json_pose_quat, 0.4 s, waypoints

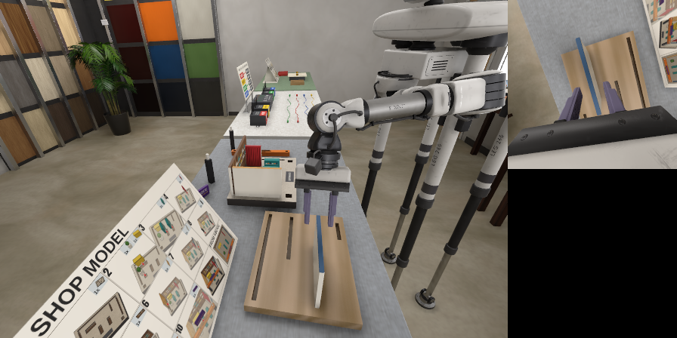R 703 406 179, 13 31 -94, 90 -43 -2, 40. Base. Camera 909 786 549, -14 -86 -49, -98 19 -5
{"arm": {"position": [0.703, 0.406, 0.179], "rotation": [0.100, -0.834, -0.525, -0.141], "gripper": 0.040}, "base": [0.000, 0.000, 0.000]}

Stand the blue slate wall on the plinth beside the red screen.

{"arm": {"position": [0.707, 0.426, 0.132], "rotation": [0.102, -0.815, -0.549, -0.152]}}
